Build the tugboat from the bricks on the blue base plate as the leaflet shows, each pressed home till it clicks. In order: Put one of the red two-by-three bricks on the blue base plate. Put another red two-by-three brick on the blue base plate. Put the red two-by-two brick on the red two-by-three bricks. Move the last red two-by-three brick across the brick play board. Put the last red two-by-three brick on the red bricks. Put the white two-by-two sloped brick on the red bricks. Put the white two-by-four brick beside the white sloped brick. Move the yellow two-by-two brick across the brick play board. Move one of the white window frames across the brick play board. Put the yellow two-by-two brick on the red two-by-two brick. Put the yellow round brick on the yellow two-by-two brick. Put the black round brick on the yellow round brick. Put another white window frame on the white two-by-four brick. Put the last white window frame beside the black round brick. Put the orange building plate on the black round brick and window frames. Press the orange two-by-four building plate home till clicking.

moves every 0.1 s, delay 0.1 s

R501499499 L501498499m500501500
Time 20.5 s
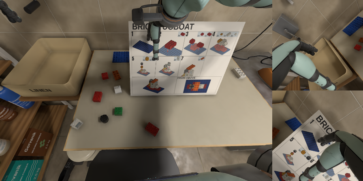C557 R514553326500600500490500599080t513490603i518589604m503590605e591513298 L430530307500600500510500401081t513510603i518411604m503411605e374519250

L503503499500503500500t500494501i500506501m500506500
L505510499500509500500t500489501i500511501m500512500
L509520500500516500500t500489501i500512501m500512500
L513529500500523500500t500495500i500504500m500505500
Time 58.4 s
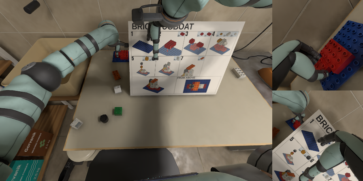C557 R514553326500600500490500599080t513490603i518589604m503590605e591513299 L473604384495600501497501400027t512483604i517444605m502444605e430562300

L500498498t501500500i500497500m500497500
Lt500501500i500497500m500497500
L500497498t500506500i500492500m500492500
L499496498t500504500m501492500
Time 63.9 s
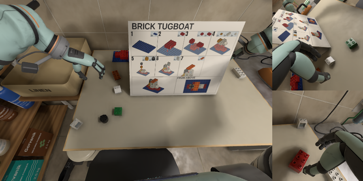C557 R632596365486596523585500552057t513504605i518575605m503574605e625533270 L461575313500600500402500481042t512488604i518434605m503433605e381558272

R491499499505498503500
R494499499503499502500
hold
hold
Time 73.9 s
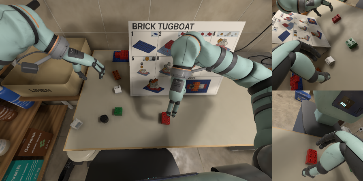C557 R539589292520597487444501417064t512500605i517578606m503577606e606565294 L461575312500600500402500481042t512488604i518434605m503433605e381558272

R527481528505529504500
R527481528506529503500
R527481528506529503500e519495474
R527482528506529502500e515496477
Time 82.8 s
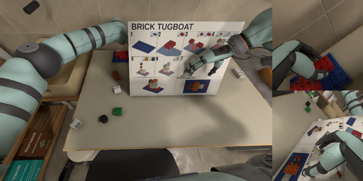C557 R565578321500600500400500507064t512500605i517578606m503577606e627560266 L495599384527596501501501400027t513481604i517443605m503442605e436549302

L498506498
L498503498
L498501498t500484496m501506498
L498501498
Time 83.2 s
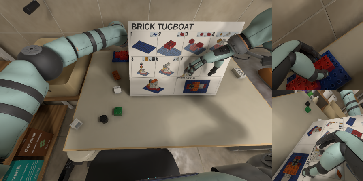C557 R565578320500600500400500507064t512500605i517578606m503577606e627560266 L495602384527596501501501400027t513481604i517443605m503442605e437551302

L498501499
L499501499
L499501498
hold
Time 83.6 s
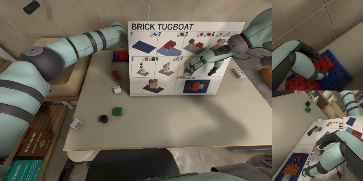C557 R565578321500600500400500507064t512500605i517578606m503577606e627560266 L495603384527596501501501400027t512482604i517443605m504442605e437552302

hold
L499501498t501480495i500514496m500507498
L500503498t502470490i500520493m500510497
L500505498t503469488i499521492m500511496
L500507498t503468488i499521492m500511496
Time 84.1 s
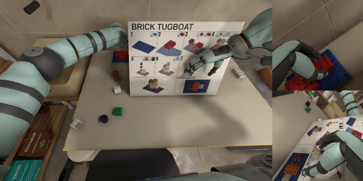C557 R565578321500600500400500507064t512500605i517578606m503577606e627560267 L495604384527596501501501400026t512481604i518443605m503443605e437552302

L500509498
L500510499
L501508498
L501508498
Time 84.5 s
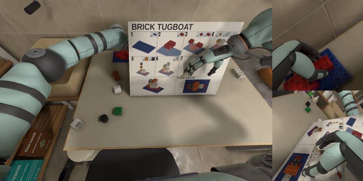C557 R565578321500600500400500507064t512500605i517578606m503577606e627560267 L495605385527596501501501400025t513481604i519443605m503443605e438553303

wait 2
L500503499t501483496i499511497m500506499
L500499499500500500500t500501500i500501500m500501500
L500499499i500499500m500499500
L499499498t500501500i500498500m500498500
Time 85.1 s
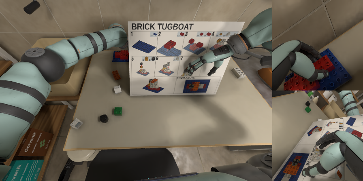C557 R565578321500600500400500507064t512500605i517578606m503577606e627560267 L495604385527596501502501400028t513483605i519443605m503442605e437553302

L499498497t500500499i500497500m500497500
Lt500501500i500497500m500497500
L499496498t500506500i500493500m500493500
Lt500505500
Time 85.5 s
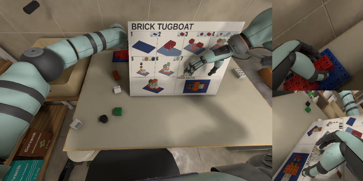C557 R565578320500600500400500507064t512500605i517578606m503577606e627560266 L495604384527596501501501400033t513484604i519439605m503439605e436552302

L499497499t500503500i499496500
L499497499
L499497498
hold
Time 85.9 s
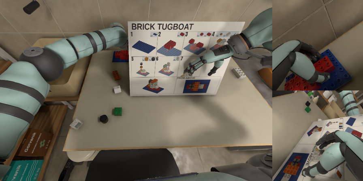C557 R565578320500600500400500507064t512500605i517578606m503577606e627560266 L495604384527596501501501400042t513488604i518434605m503433605e437552302

hold
hold
hold
L499498498
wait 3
L498489498500501499500t500505500i500494500m501495500
L496480497499503498500t500508500i500491500m501492500
